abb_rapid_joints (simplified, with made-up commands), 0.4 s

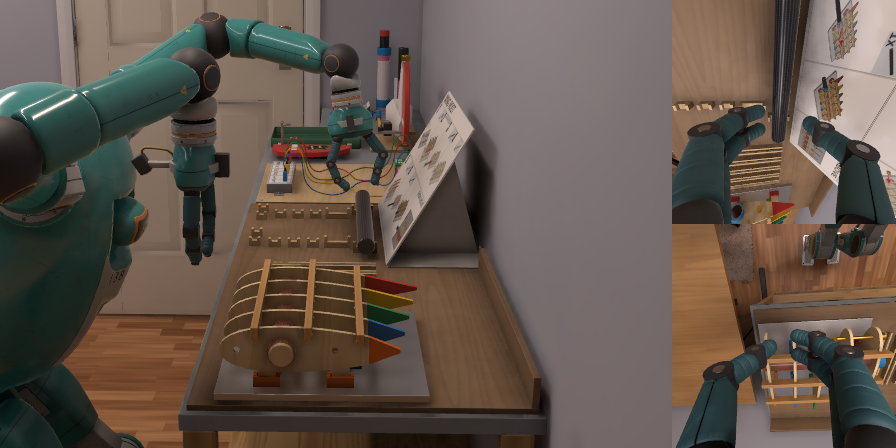R joints 131 111 -74 137 122 -98 -32, 315 -307 201, 0 0 -100, 0 100 0, 15, tips 0 -17 146, 12 15 147, -12 15 146. L joints 139 90 -111 99 -69 69 33, 548 326 136, 17 -14 -98, 99 2 17, 41, tips 0 30 146, 12 -29 146, -12 -29 147. Torso joints 376. Base. Camera 504 -1585 628, 0 96 -29, 100 0 1
T_ROB_R: MoveAbsJ [130.9,110.8,-74.3,137.0,121.5,-98.4,-32.3], v10, fine, tool0;
T_ROB_R: g_MoveTo 14.7;
T_ROB_R: Set_thumb [0.0,-16.6,145.7];
T_ROB_R: Set_index [11.5,15.3,146.5];
T_ROB_R: Set_middle [-11.5,15.2,146.2];
T_ROB_L: MoveAbsJ [139.0,89.9,-110.7,99.5,-68.7,69.1,32.6], v10, fine, tool0;
T_ROB_L: g_MoveTo 41.2;
T_ROB_L: Set_thumb [0.0,29.7,145.6];
T_ROB_L: Set_index [11.5,-28.5,146.3];
T_ROB_L: Set_middle [-11.5,-28.6,146.8];
Set_torso [376.4];
Set_base [0.0,0.0,0.0];

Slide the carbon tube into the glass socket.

T_ROB_R: MoveAbsJ [130.8,110.8,-74.4,137.0,121.4,-98.3,-32.3], v10, fine, tool0;
T_ROB_R: Set_thumb [0.0,-16.5,145.2];
T_ROB_R: Set_index [11.5,15.4,146.5];
T_ROB_R: Set_middle [-11.5,14.4,146.1];
T_ROB_L: MoveAbsJ [135.5,94.7,-114.5,92.6,-67.1,67.0,18.9], v300, fine, tool0;
T_ROB_L: Set_thumb [0.0,29.9,145.5];
T_ROB_L: Set_index [11.5,-28.6,146.3];
T_ROB_L: Set_middle [-11.5,-28.7,146.7];
Set_base [-0.1,0.1,0.0];
